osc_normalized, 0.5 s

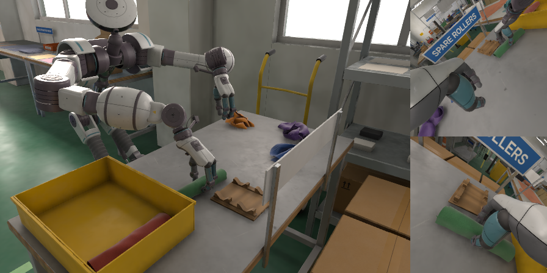R 964 -282 880, -1 0 -100, 99 -12 -1, 36, tips 22 26 154, 30 82 155, 6 82 155. L 807 58 1003, 0 0 -100, -91 42 0, 30, tips 21 -33 153, 29 -83 155, 6 -83 155. Base. Camera 1516 -961 1465, -56 71 -42, 78 62 1

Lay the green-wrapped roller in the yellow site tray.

[0.012, -0.001, 0.000, 0.000, 0.000, 0.000, 0.64, 0.000, 0.000, 0.000, 0.000, 0.000, 0.000, 0.000, 0.000, 0.000, 0.000, 0.000, 0.000, 0.000, 0.000, 0.000, 0.49, 0.000, 0.000, 0.000, 0.000, 0.000, 0.000, 0.000, 0.000, 0.000, 0.000, 0.000, 0.000]
